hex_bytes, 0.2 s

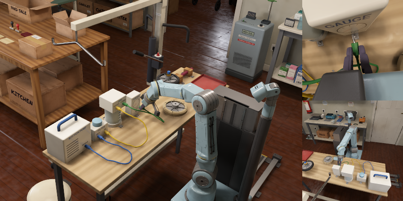R 11 1095 1619, -41 86 32, 61 0 79, 14. Base. Camera 1174, 3 54 84, 100 -6 0

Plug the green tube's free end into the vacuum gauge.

791805900800800800FFB800800800
